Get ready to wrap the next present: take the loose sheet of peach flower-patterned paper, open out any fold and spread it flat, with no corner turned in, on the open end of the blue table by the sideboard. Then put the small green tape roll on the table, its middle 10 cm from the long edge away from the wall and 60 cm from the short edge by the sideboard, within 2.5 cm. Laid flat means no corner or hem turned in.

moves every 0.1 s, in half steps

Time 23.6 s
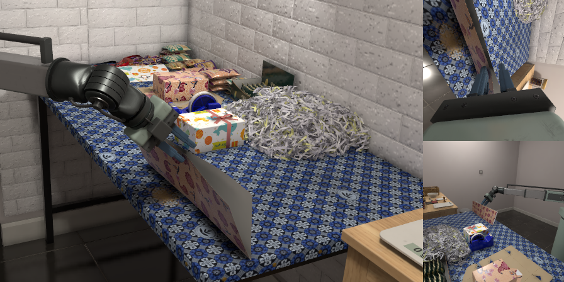C523 R493621517567565537557424531026e432585507

R497498498516500469500
R497496498514500473500
R497498500513500477500
R496498499511500483500
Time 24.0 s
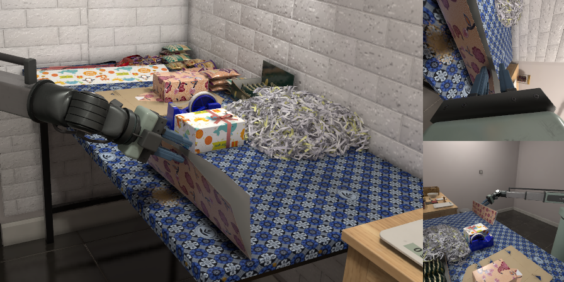C523 R492621517578545543539411522026e425594504

R498500499506500489500
hold
R500500500
hold
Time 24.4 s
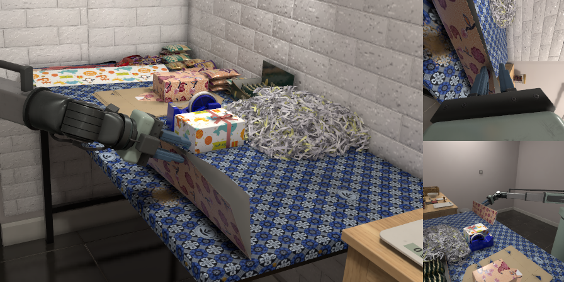C523 R492621517580540545535408520026e424597503

hold
R500500500500500500487
hold
hold
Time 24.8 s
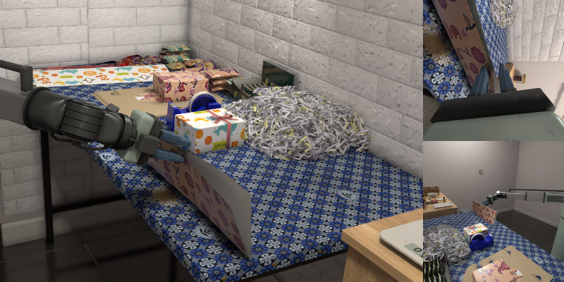C523 R492621517580540545535408520026e424597503

hold
hold
hold
hold
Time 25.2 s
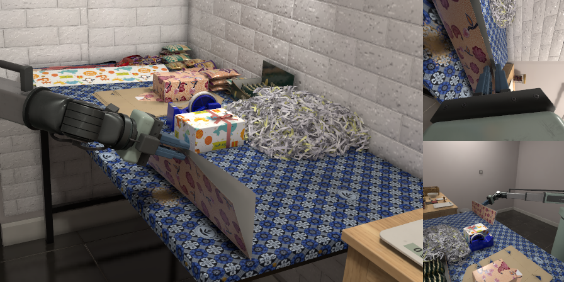C523 R492621517580540545535408520013e424597503

hold
hold
R500506500498500506500
R500512500494500511500
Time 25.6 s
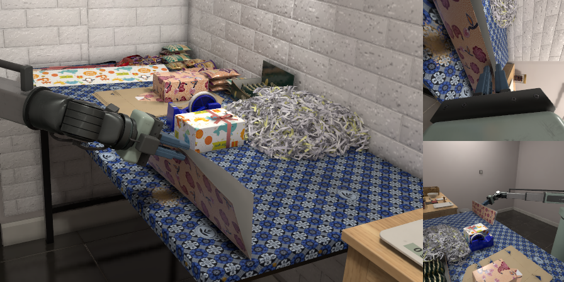C523 R492621517579542544537409520013e424596503

R500516500491500518500
R500516500485500529500
R502512501480500535500
R502508501478500538500
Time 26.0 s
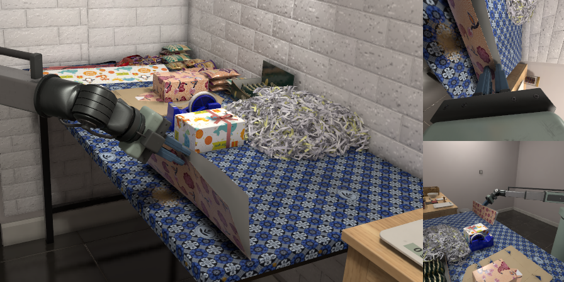C523 R492624517569561539553421529013e430589506

R502506501477500543500
R502502501476500544500
R502502501474500546500
R501502498475500549500
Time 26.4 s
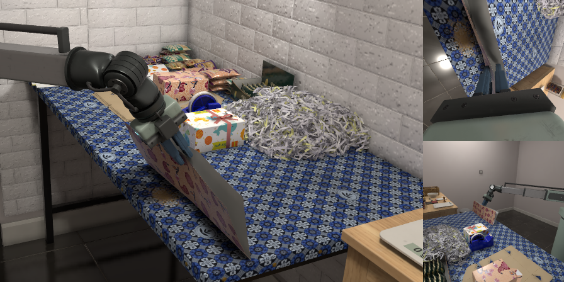C523 R492625517549583527572444540013e443577512

R495504496477500546500
R489506494479500540500
R486506495479500537500
R488504493481500534500
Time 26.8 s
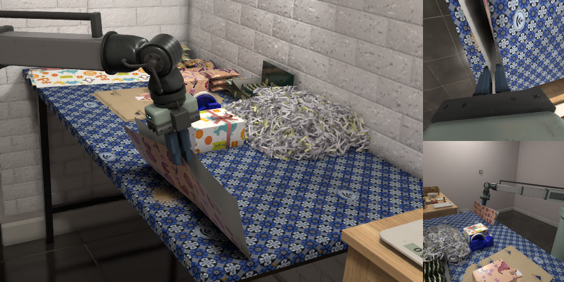C523 R491626516517598509586481548013e457572519

R492502497488500521500
hold
hold
hold
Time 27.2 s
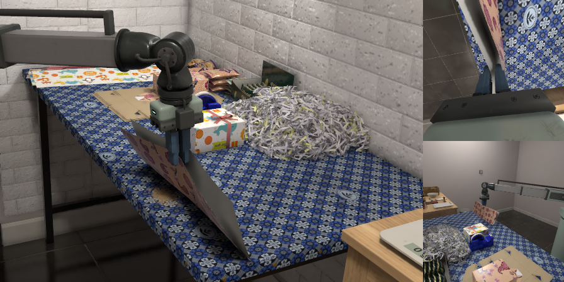C523 R490627516507600504587492548013e462571521

hold
hold
R497500498493500515531
R492498494486500527500
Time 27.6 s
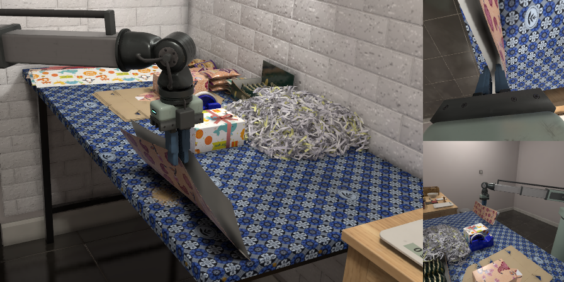C523 R489627515503600502587496548013e464571522

R491494493485500529500
R489492494486500525500
R492492497490500520500
R496494499492500514500
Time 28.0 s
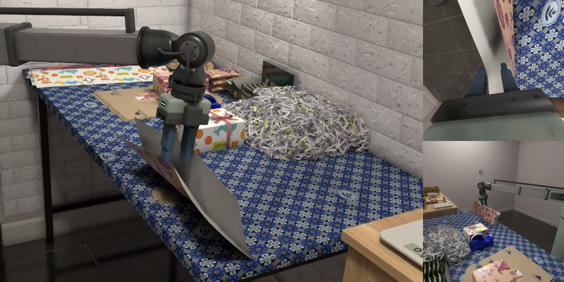C523 R487625514485599492586517548038e472571526

R498498499495500509500
R500500500
R500500500500500500500
hold
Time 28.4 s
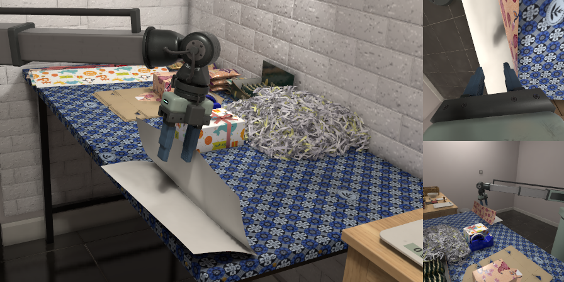C523 R487625514481598490586521547044e474571527

hold
hold
hold
hold
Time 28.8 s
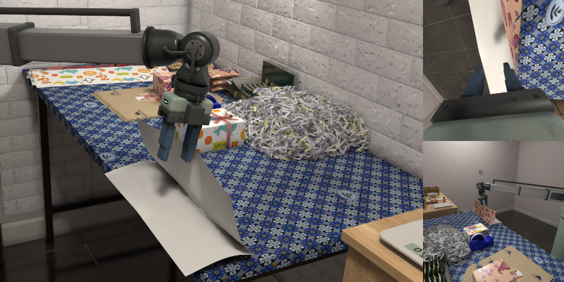C523 R487625514481598490586521547044e474571527

hold
hold
hold
hold
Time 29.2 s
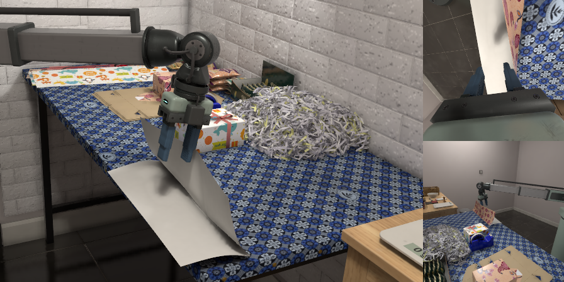C523 R487625514481598490586521547044e474571527

hold
hold
hold
R493504499507506485540
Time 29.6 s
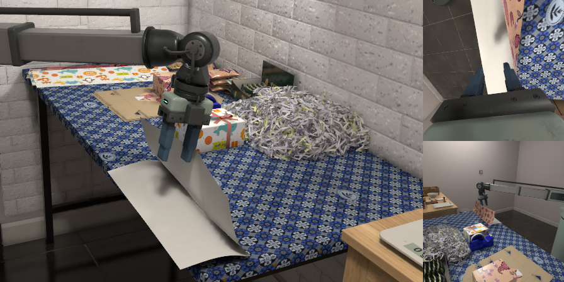C523 R487625514481598490586521547044e474571527

R484508501515512471540
R480512497518510464540
R484520495519504459540
R491528495520500455539
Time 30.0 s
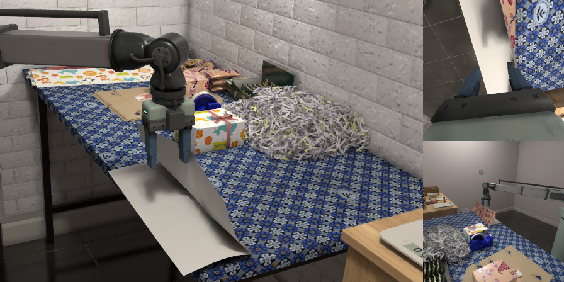C523 R484628513506600503590493543064e457572520

R502530501522500452500
R512530504524500450500
R517530508523500447500
R521528509523500447500
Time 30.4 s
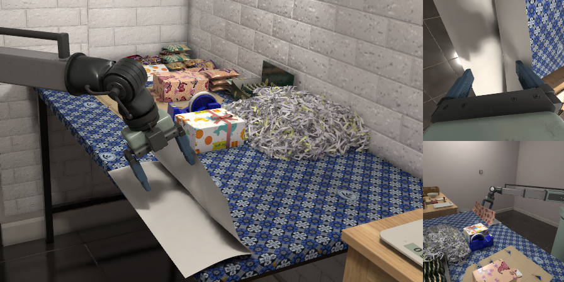C523 R486634514542589520580454538094e438584512

R526526512524500450500
R527522511520500455500
R529522512518500461500
R527518514515500468500
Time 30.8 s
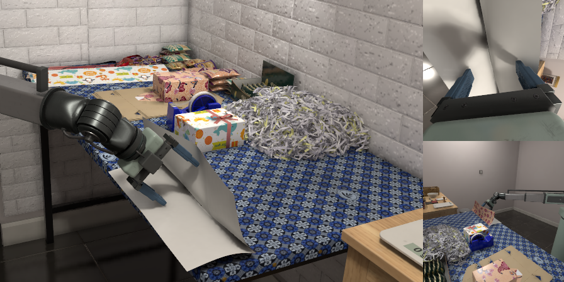C523 R491639517568565533559424528094e429600509

R527514511511500473500
R517506508507500485500
hold
hold
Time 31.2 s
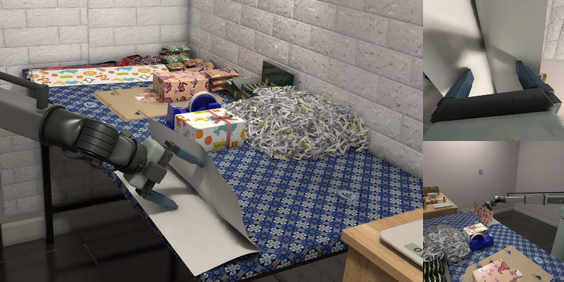C523 R495641519576554536549416523094e429607509

R500502500500500500500
hold
hold
R500504500
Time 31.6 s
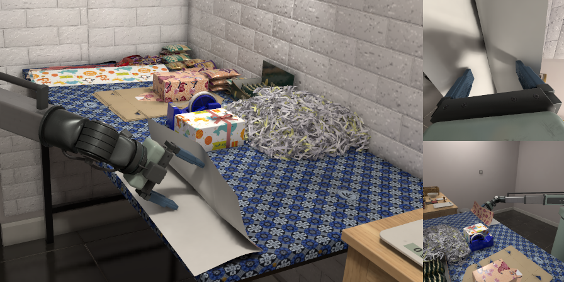C523 R495641519576554536549416523094e429607509

R500508500
R500510500
R500508500
R500500500
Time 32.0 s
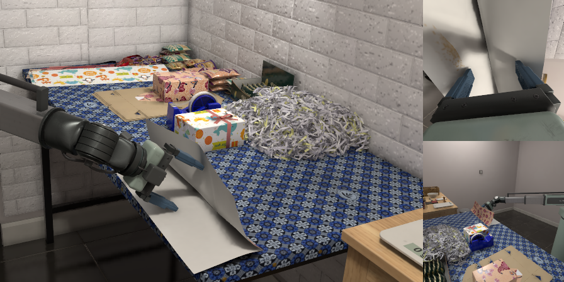C523 R495642519576554536549416523092e429608509

hold
hold
hold
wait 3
R506506502493500515500
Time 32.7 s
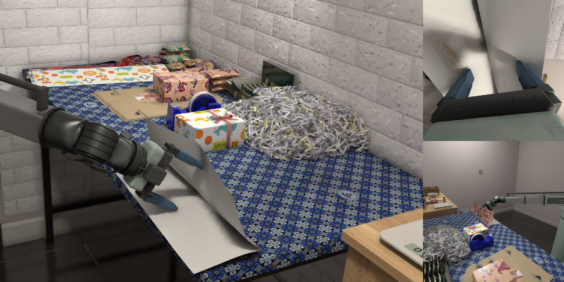C523 R495642519576554536549416523094e429608509

R511510506488500529500
R512512507484500533500
R512514507483500535500
R512516504484500533500
